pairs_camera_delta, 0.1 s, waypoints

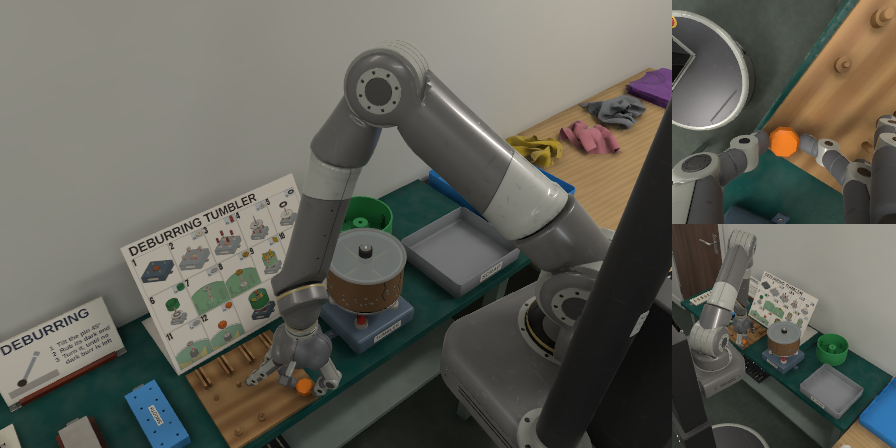R -64 327 1138, -1 77 64, -94 -22 26, 31, tips 0 -28 175, 30 108 170, 0 26 178, -30 97 176. Base. Camera 1812, -1 -77 -64

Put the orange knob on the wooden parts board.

position x=+0 y=+1 z=+0 rotation rx=+0.4 ry=+0.6 rz=-0.5 grip=+2 thumb thumb_x=+0 thumb_y=-3 thumb_z=+0 index index_x=+0 index_y=+0 index_z=+0 middle middle_x=+0 middle_y=+1 middle_z=+0 ring ring_x=+0 ring_y=+1 ring_z=+0 | base forward=+1 left=+0 turn_left=+0.0
